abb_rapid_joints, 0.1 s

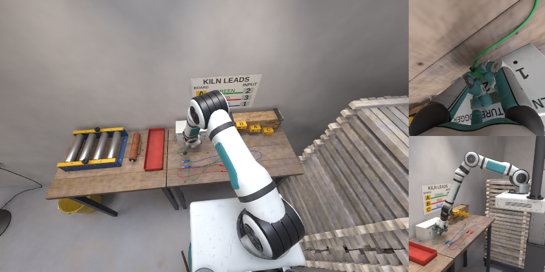R joints -23 64 93 -83 13 101, 650 189 40, 41 -7 -91, 91 5 41, 33, tips 0 28 100, 15 -5 145, 13 18 147, -13 18 146, -14 -5 144. Torso joints 857. Base. Camera 16 182 974, 59 -6 -81, -10 -100 0
MoveAbsJ [-22.9,63.6,93.5,-82.6,13.1,100.9], vmax, fine, tool0;
g_MoveTo 32.6;
Set_thumb [0.0,27.7,100.0];
Set_index [14.9,-5.4,144.9];
Set_middle [13.2,18.4,146.5];
Set_ring [-13.2,18.3,146.5];
Set_little [-14.0,-4.9,144.1];
Set_torso [857.2];
Set_base [0.0,0.0,0.0];

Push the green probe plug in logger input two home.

MoveAbsJ [-22.9,63.6,93.5,-82.8,13.2,101.1], vmax, fine, tool0;
g_MoveTo 32.7;
Set_thumb [0.0,27.5,99.1];
Set_index [20.9,-7.3,144.4];
Set_middle [13.0,18.4,146.5];
Set_ring [-13.0,18.4,146.5];
Set_little [-20.5,-6.9,143.7];
Set_base [-0.1,0.1,0.0];
